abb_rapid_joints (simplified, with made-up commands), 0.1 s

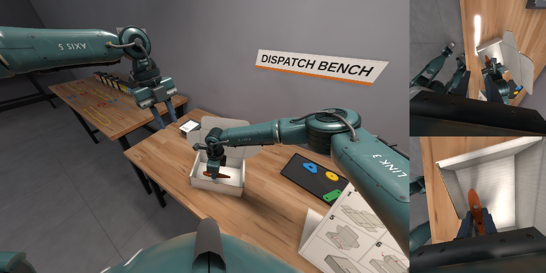R joints 87 11 -116 78 -87 66 -11, 478 -35 862, -1 -3 -100, 98 -20 -1, 22. L joints 119 36 -109 91 -56 81 -89, 474 127 1142, -6 -22 -97, 66 -74 13, 33. Torso joints 449. Base. Head 1 40. Camera 114 2 1386, 76 2 -64, 2 -100 0
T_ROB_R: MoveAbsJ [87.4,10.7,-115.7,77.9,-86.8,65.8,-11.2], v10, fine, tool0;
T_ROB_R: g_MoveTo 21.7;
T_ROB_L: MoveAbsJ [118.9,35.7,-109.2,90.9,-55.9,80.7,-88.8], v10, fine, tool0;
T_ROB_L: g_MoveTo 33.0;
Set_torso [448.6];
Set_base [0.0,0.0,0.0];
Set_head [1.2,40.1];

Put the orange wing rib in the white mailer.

T_ROB_R: MoveAbsJ [81.9,8.2,-117.4,72.3,-89.5,62.2,-12.4], v300, fine, tool0;
T_ROB_R: g_MoveTo 17.2;
T_ROB_L: MoveAbsJ [119.0,35.7,-109.1,90.9,-55.9,80.8,-88.8], v10, fine, tool0;
Set_base [0.0,-0.2,0.0];
